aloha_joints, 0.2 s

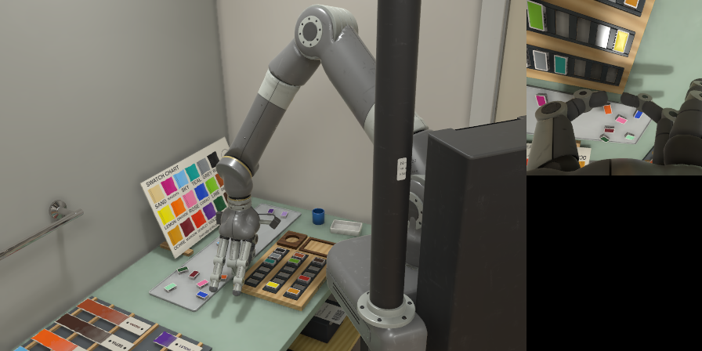R joints -16 42 19 111 -26 36 -109, 468 275 61, -7 4 -100, -82 57 8, 20, tips 0 -23 158, 30 123 158, 0 20 160, -30 123 159. Torso joints 772. Base. Camera -659 500 843, 88 -23 -41, -28 -96 -6
[-0.276, 0.740, 0.330, 1.945, -0.454, 0.627, -1.908, 0.13, 0.000, -0.023, 0.158, 0.030, 0.123, 0.158, 0.000, 0.020, 0.160, -0.030, 0.123, 0.159, 0.772, 0.000, 0.000, 0.000]

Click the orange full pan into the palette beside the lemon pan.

[-0.287, 0.845, 0.368, 1.766, -0.510, 0.745, -2.042, 0.13, 0.000, -0.023, 0.158, 0.030, 0.124, 0.158, 0.000, 0.020, 0.160, -0.030, 0.124, 0.157, 0.772, 0.000, 0.000, 0.000]
